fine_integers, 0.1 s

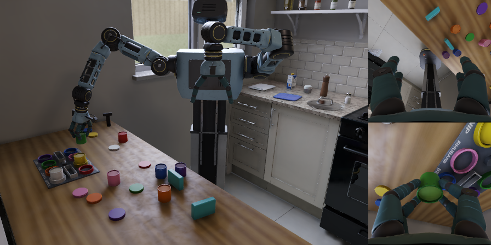R 206 -638 92, -6 -19 -98, 96 -27 0, 32, tips 19 -24 130, 19 24 131, -19 25 131, -19 -23 131. L 485 18 379, 0 0 -100, 0 -100 0, 112, tips 19 66 131, 19 -66 131, -19 -66 131, -19 66 131. Base. Camera 1446 32 648, -93 -11 -35, -11 99 0
20636,-63757,9161,24017,18148,-2473,3195,1882,-2370,13032,1857,2445,13081,-1857,2480,13082,-1857,-2346,13076,48456,1834,37910,-31397,-4,19,11170,1856,6610,13104,1857,-6607,13105,-1857,-6607,13105,-1857,6614,13102,0,0,0

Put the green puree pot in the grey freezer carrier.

26180,-66203,9823,24021,18122,-2372,1720,1857,-1440,12788,1857,791,12582,-1857,881,12636,-1857,-908,12636,48454,1850,37910,-31403,-3,21,11170,1856,6610,13104,1857,-6607,13105,-1857,-6607,13105,-1857,6614,13102,11,4,4
